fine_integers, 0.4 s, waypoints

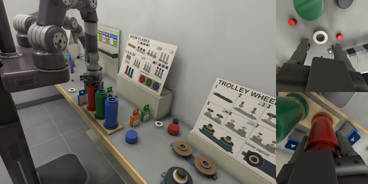R 290 -72 132, 0 0 -100, -67 74 0, 70. L 501 429 72, 0 0 -100, -52 -85 0, 68. Base. Camera -95 -855 598, 63 63 -46, 74 -66 10
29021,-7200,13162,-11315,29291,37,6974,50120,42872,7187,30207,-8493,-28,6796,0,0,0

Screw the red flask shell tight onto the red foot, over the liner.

28929,-7305,12861,-10631,29646,-22,5740,50157,42941,6461,30208,-8493,-35,6796,5,-3,-1
